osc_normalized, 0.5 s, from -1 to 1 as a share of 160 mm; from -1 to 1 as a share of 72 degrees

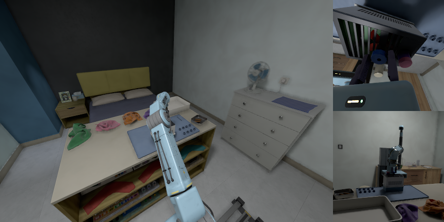R 694 -239 194, 0 0 -100, 44 -90 0, 41. Base. Camera 17 138 729, 74 -44 -50, -51 -86 0

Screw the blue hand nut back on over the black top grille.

[0.063, 0.101, -0.001, -0.001, -0.003, 0.796, -0.15, 0.000, 0.000, 0.000]
